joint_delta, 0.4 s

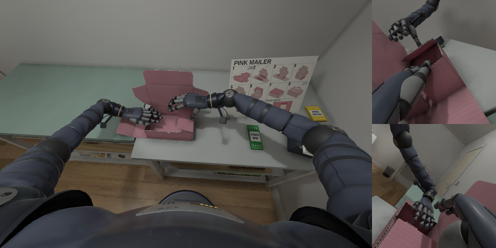R joints 55 31 -77 84 133 -38 -81, 496 50 939, 0 57 -82, 0 82 57, 96, tips 15 -10 123, 21 104 125, 4 106 126, -13 107 122, -28 103 103. L joints 36 38 -46 50 123 -81 -105, 497 237 810, -7 -47 -88, -2 88 -47, 26, tips 49 -106 74, 26 -141 101, 4 -153 102, -17 -145 97, -40 -122 86. Torso joints 761. Base. Head 4 58. Camera 115 2 1458, 53 3 -85, 6 -100 0

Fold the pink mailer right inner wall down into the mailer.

R518551506534515479516478t500520502i500488501m500488500r500488500l500490505 L499491494482488505490505t500505507i501497497m500500500l500501502 T498 B500500500 E499499
